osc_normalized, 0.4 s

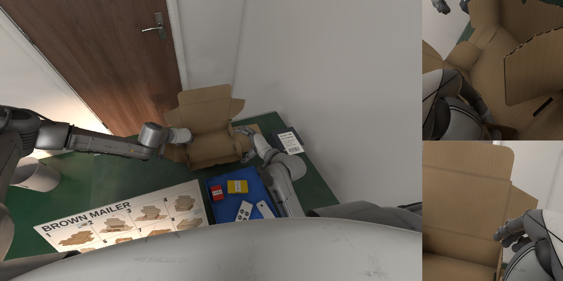R 463 -184 112, 36 48 -80, 92 -4 39, 104, tips 8 -15 131, 25 117 132, 7 118 133, -11 118 129. L 563 51 35, 35 5 -94, -13 99 0, 0, tips 19 -44 122, 20 -58 123, 7 -49 66, -11 -46 60. Base. Head -9 57. Camera 121 -11 728, 53 -8 -84, -15 -99 0

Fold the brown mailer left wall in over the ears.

[-0.008, -0.005, -0.183, 0.009, -0.240, -0.031, -0.99, 0.000, 0.000, 0.000, 0.000, 0.000, 0.000, 0.000, 0.000, 0.000, 0.000, 0.000, 0.000, 0.000, 0.000, 0.000, 0.000, 0.000, 0.000, 0.99, 0.000, 0.000, 0.000, 0.000, 0.000, 0.000, 0.000, 0.000, 0.000, 0.000, 0.000, 0.000, 0.000, 0.000, 0.000, 0.000, 0.000]
